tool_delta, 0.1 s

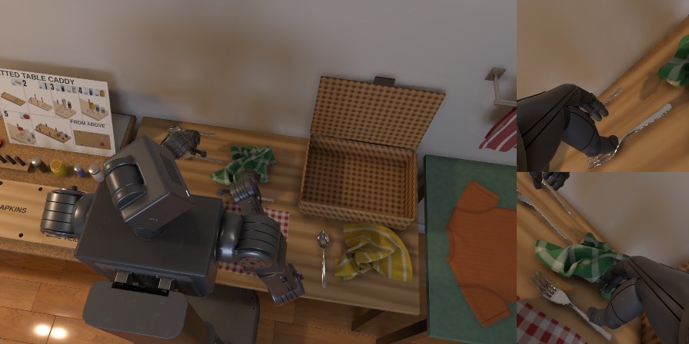R -33 1335 621, 0 100 0, 14 0 99, 31, tips 13 19 104, 18 62 105, 3 64 105, -10 63 102, -23 64 92. L -219 1335 775, 0 100 0, -15 0 -99, 31, tips 13 -19 104, 18 -62 105, 3 -64 105, -10 -63 102, -23 -64 92. Base. Camera 1420, 1 89 45, 100 -1 0

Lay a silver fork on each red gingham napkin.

R501499518500500500484t501517496i500491499m500494499r500499500l500499500 L499500517500500500484t501483496i500510498m500506499r500500500l500501500 B500500500
